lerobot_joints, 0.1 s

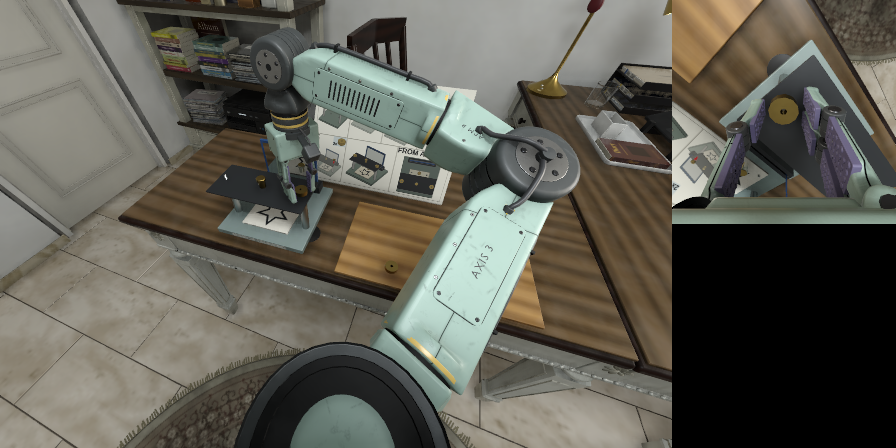R joints 43 105 -72 108 110 -102 34, 656 107 154, 0 0 -100, -57 82 0, 39. Torso joints 562. Base. Camera 234 4 519, 66 4 -75, 6 -100 0
{"j1.pos": 42.7, "j2.pos": 105.4, "j3.pos": -72.4, "j4.pos": 107.7, "j5.pos": 110.2, "j6.pos": -101.5, "j7.pos": 34.4, "grip.pos": 33, "t1.pos": 562.0, "forward.pos": 0.0, "left.pos": 0.0, "turn_left.pos": 0.0}

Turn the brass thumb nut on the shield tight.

{"j1.pos": 42.6, "j2.pos": 104.9, "j3.pos": -72.0, "j4.pos": 107.8, "j5.pos": 109.8, "j6.pos": -101.9, "j7.pos": 5.1, "grip.pos": 33, "t1.pos": 562.1, "forward.pos": 0.0, "left.pos": 0.0, "turn_left.pos": 0.0}
